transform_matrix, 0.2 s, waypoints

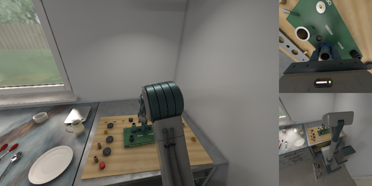R 539 25 977, 1 0 -100, -85 52 -1, 39. Base. Camera 13 137 1538, 87 -13 -48, -14 -99 0
matrix: -0.525 -0.851 0.010 0.539 -0.851 0.525 -0.003 0.025 -0.002 -0.010 -1.000 0.977; gripper: 0.039
base: 0.000 0.000 0.000

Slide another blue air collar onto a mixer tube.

matrix: -0.525 -0.851 0.011 0.540 -0.851 0.525 -0.002 0.025 -0.004 -0.011 -1.000 0.959; gripper: 0.029
